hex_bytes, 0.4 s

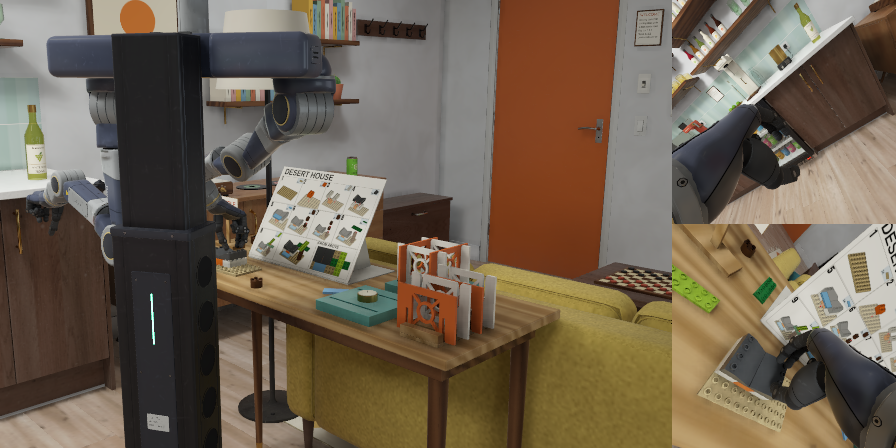R -295 456 1944, 15 98 -14, 68 0 73, 30, tips 15 25 124, 24 70 125, 6 70 125, -10 40 65, -22 39 59. L -782 380 1854, -31 89 32, 62 45 -65, 46, tips 15 -16 124, 24 -77 126, 6 -78 126, -10 -40 66, -21 -39 59. Base. Camera 523, 0 20 98, 100 0 0

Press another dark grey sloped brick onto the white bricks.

7EC7FA7F7800800800A4980080080080080080080080080080080080080080080080080080080080080084D800800800800800800800800800800800800800800800800800800
